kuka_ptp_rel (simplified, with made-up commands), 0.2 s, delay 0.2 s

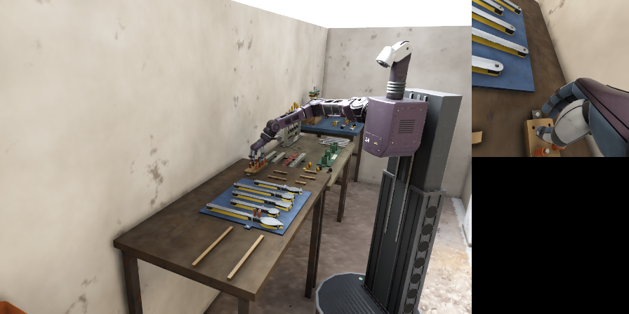R joints 59 79 -79 87 88 -33 -5, 484 -425 906, 0 0 -100, 98 19 0, 19, tips 12 23 104, 20 55 105, 5 55 105, -9 34 55, -18 33 50. Torso joints 704. Base. Camera 922 1104 1462, -20 -93 -32, -98 20 1

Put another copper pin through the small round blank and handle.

PTP_REL {A1 -2.40, A2 -1.26, A3 0.09, A4 -2.70, A5 3.48, A6 1.98, A7 -4.24}
GRIP(19.7)
